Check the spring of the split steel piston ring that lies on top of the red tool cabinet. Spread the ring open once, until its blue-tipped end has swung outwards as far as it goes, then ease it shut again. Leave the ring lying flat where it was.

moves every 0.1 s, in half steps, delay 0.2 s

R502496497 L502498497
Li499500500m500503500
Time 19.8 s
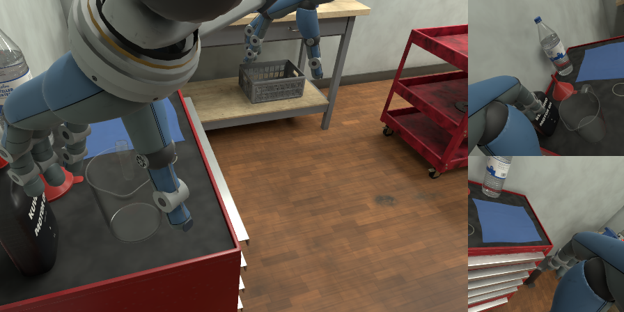C540 R534595456500600500411500546154t526483696i537667699m507668700r478668694e633449410 L466579325500600500589500454154t526517696i537333698m507332700r478331694e566441265

Li496500500m500531498r500517502
Li493500499m501569477r500566490
Li492500499m503584440r502592454
Li494500499m503558434r504575417
Li497500500m502523456r504532429
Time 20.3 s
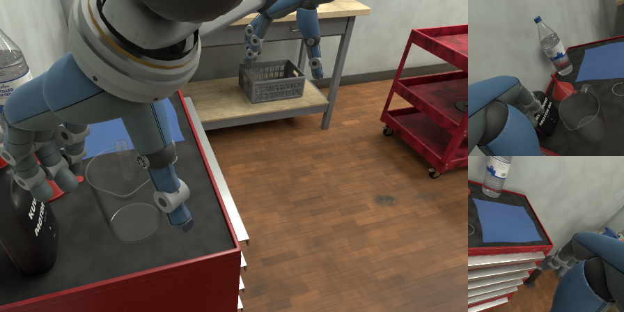C540 R534595456500600500411500546154t526483696i537667699m507668700r478668694e633449410 L466579325500600500589500454130t526517696i531334698m508390684r478383689e566441265

Lm501505483
Lm500501491r500500491
Lm500500493r500500498
Ri499500500m500497500
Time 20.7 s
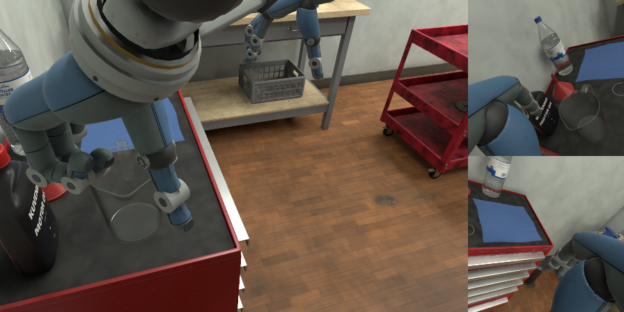C540 R534595456500600500411500546154t526483696i537667699m507668700r478668694e633449410 L466579325500600500589500454110t527518696i527333698m510430626r482435608e566441265

Ri496500500m500469498r500484502
Ri493500499m501431477r500434490
Ri492500499m503416440r502408454
Ri494501499m503442434r504425417
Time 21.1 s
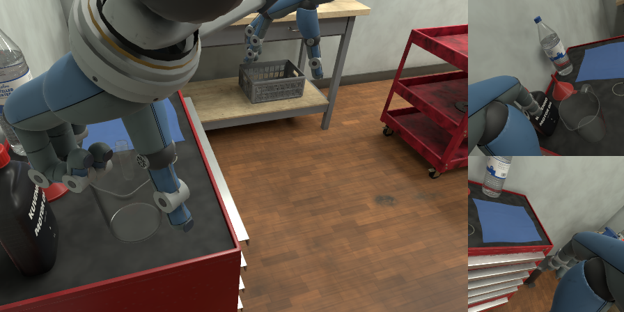C540 R534595456500600500411500546147t526483696i534667698m507645698r478655695e633449410 L466579325500600500589500454110t527518696i527333698m510430620r482435607e566441265

Rm502477456r504468429
Ri499500500m501495483
Rm501498490r500500491
Rt500501500i500499500m500500493r500500498 Lt500499500
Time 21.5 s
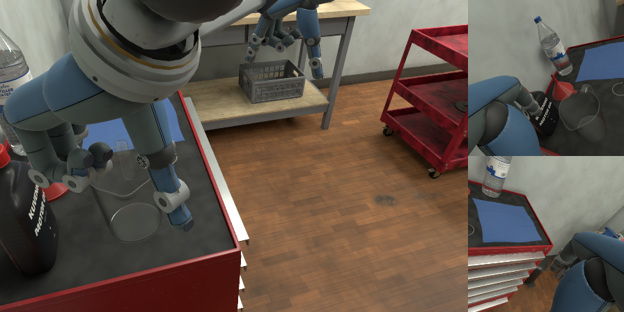C540 R534595456500600500411500546111t527482696i527668697m510570628r482565611e633449410 L466579325500600500589500454110t527518696i527333698m510430620r482435607e566441265

R498498496t500509502i500491503 L502496501t500491502i500508502
R495498494500498500500t500515502i500487502 L501494506t500485502i500511502
R487502488498496499500t500513501i500483501 L502494517501502498500t500487501i500511501
R479506481496496499500i499489500 L503492530502502497500i499513500
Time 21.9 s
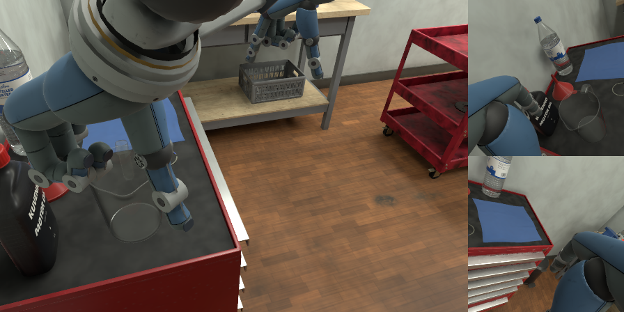C540 R534595456500600500411500546103t526487697i527662699m510570620r482565607e633449410 L466579326500600500589500454102t526513697i527339699m510430620r482435607e566441265

R467510475494494498500t500503500i499489500 L503494545504502495500t500497500i499512500
R459514469493492500500i500488500 L504494561504502495500i500512500
R451516463493490500500t500504498i500489500 L507500573505504494500t500496498i500512500
R445516461493488500500t500510500i500489500 L510504586505504494500t500490500i500512500
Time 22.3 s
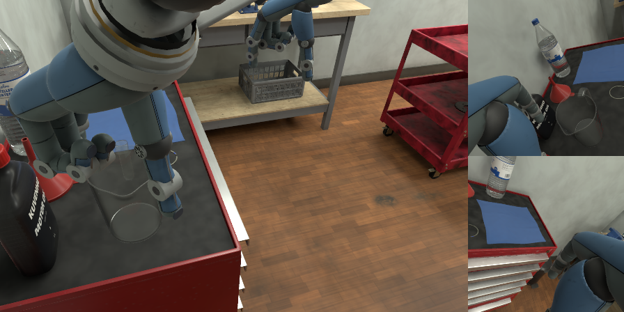C540 R530597453501600497410502544082t527499699i526643700m510570620r482565607e630452412 L466578331502600501588499453082t526501699i526356700m510430620r482435607e565443267

R443518457491488498500t500512500i500488500 L512508594506504492500t500488500i500512500
R441518455491488498500t500512500i500489500 L514512598506504492500t500488500i500512500
R441518455491488498500t500511500i500488500 L515518602506504492500t500489500i500512500
R441518455491488498500t500511500i501488500 L515524602505504494500t500489500i500512500
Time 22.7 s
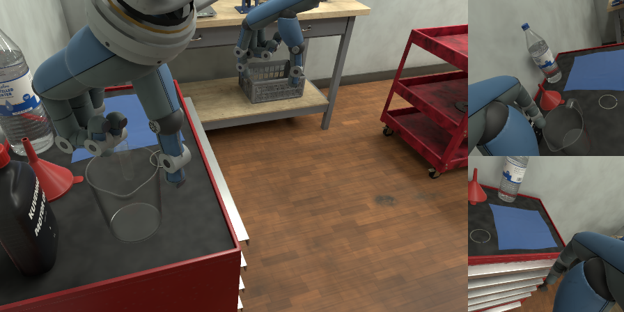C540 R521600447504600493407506537063t527510698i526627700m510570620r482565607e625458414 L468580345507600503587495451064t526490698i526372700m510430620r482435607e563447274

R438516456491488498500t500511500i501488500 L515530602505504494500t500490500i501512500
R439518454491490498500t500510500i501488500 L515534602508504493500t500490500i501512500
R438518456491490498500t500510500i500494500 L515540599508504493500t500490500i500506500
R438518453491490498500t500511500i500494500 L513544595508502493500t500489500i500505500
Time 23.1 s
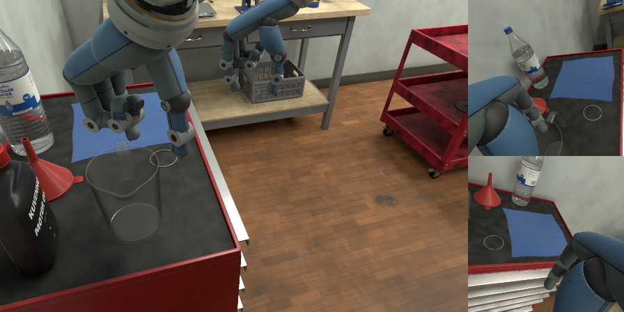C540 R511604440507599488405510531042t527524698i528613700m510570620r482565607e619465416 L470584363512599504586492449043t526477698i527386700m510430620r482435607e560455284

R436518452491488498500t500513500 L512548590508502493500t500487500i500504500
R436520452491488498500t500508500i500498500 L510550586508502493500t500487500
R436520452491490498500t500508499i501491498m500500498r500500498 L506554578508504493500t500492498i501509498m500500498r500500498
R438522453491490498500t500503500i500499500m501500500r500500499 L504558571508504493500t500498500i500501500m501500500r500500499
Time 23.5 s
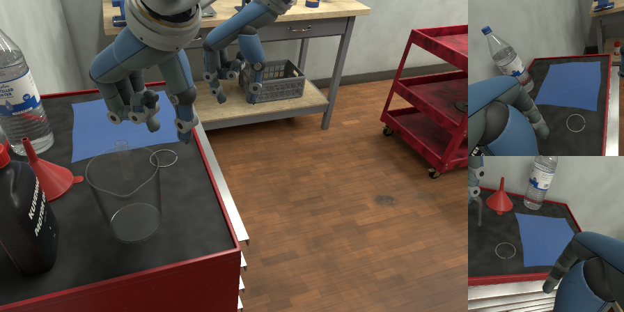C540 R501608433511598484404514524024t527538698i528606700m510570620r482565607e612474417 L473592379517598506584489447025t527462698i528393700m510430620r482435607e556465292

R436522452491490498500t500501500i500499500m500500501 L498562562508502493500t500496499i501505499m500500499
R436524452491490498500t501511498i501491498m500500498r500500498 L496564552506502495500t501486497i502513497m499500496r500500496
R438524453491490498500t500502500i500501500m500500501r500500501 L490564540506502495500t500499500i500501500m499500501r500500501
R439524454493492500500i499504501m500500501 L488562529506502495500i499493502
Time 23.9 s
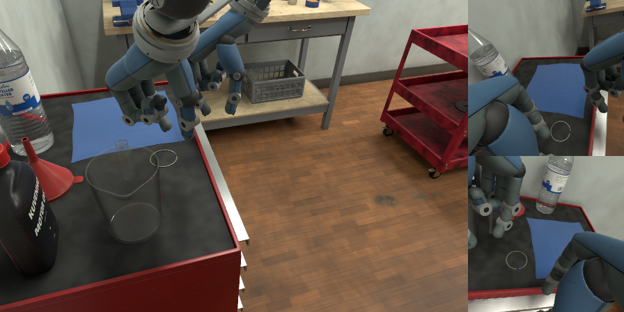C540 R490612425515597479403518517018t527542698i529603700m511570619r482565606e604486416 L473602391522597508582486445014t527455697i529399699m511430618r482435605e550477298

R445522456494492498500 L485560516506502495500t499507502
R450522457496494499500 L484554505505500496500
R458518463497496500500 L482548497504500498500i500498500
R464516468 L486540492
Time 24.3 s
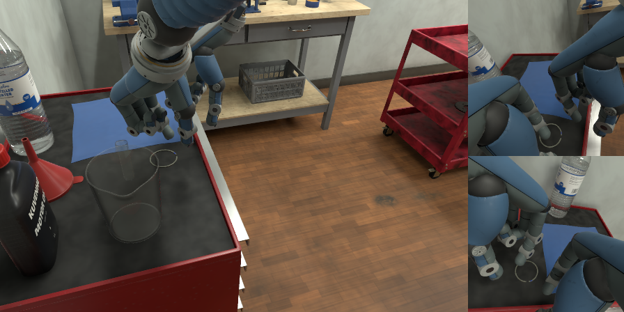C540 R480616418519595476403522510017t527545698i528604700m511570620r482565606e596499413 L472612397526596509581484443016t526455698i529396700m510430620r482435606e544488299

R475510476 L489530492
R484506481 L493518492
R492502487 L495508494
hold
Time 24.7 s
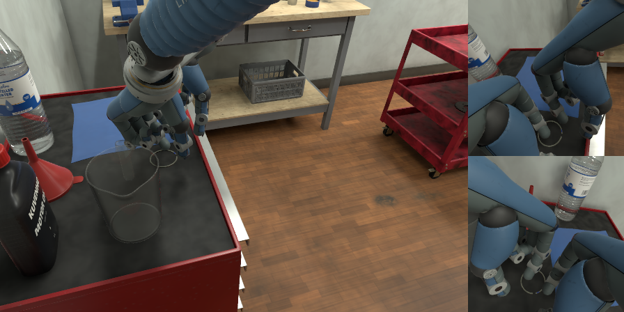C540 R474619413519595475403522509017t527544698i528604700m511570620r482565607e592505410 L469619397527596510581483443017t526456698i529395700m510430620r482435606e541494299

hold
hold
L502498497
Lm499500500
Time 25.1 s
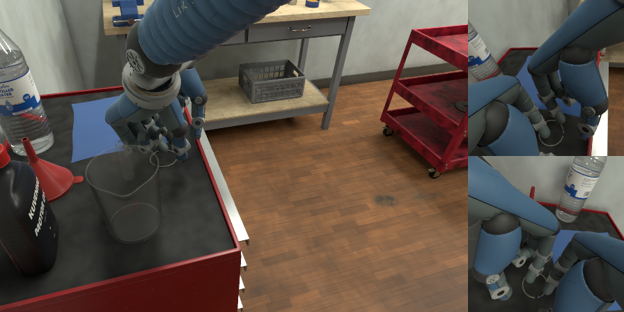C540 R473620413518595475403521509017t527544698i528604700m511570620r482565607e592506409 L468620397526596511581484443017t526456698i529395700m510430620r482435606e541494299

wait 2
L504494495
L505492494i500499500m499500500
hold
Li501499500m499500500
Lm499500500
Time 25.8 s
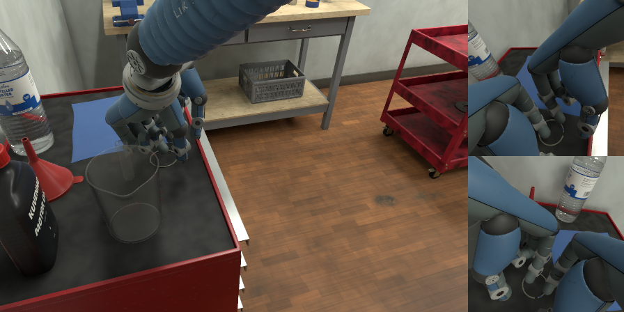C540 R473620413518595475403521509017t527544698i528604700m511570620r482565607e592506409 L468620396526596511581484443017t526456698i530395700m509430620r482435606e541493299

Lm499500500
Li501499500m499500500
Lm499500500
R499504492 L498504496i501499500m499500500
R494512485 L492514494m499500500
R490524483 L488526493m499500499
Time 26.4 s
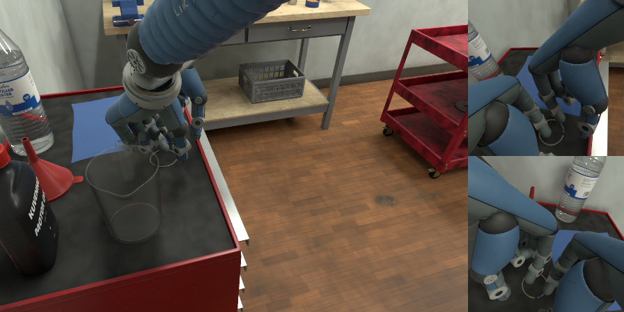C540 R473620413518595475403521509017t527544698i528604700m511570620r482565607e592506409 L468620396526596511581484443018t526456698i532395700m507430620r482435606e541494299

R490530483 L486532495m499500499
R494530488 L492532494m498500500
R500526493 L498528496
R505518496 L502518497i501500500
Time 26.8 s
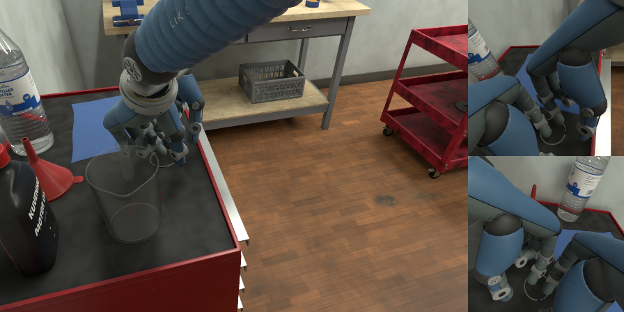C540 R471624411519595475403521509017t527544698i528604700m511570620r482565607e590511407 L466625396527596510581483443018t526456698i533395700m507429620r482435606e539499299

R507510498 L505512496m498500500
R507506500 L504506495
R505500504 L500500493499500502500i500499500
R507500508503500500500 L500500487497498500500m498501500
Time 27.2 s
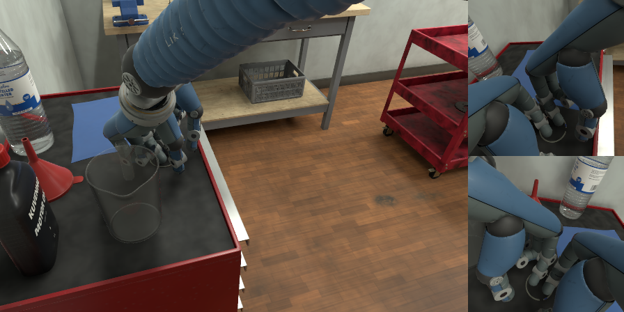C540 R471628410518595475403521509017t527544698i528604700m511570620r482565607e589513407 L466628396527596511581484443017t526456698i535396700m505429620r482435606e538500299

R509500512504502498500i500502500 L498500483i499498500
R510500513505502496500i499502500 L497500480494498501500i498498500m498500500
R512500514505502496500i499503500 L497502480i496498500
R512500514 L497502478493500502500i495497500
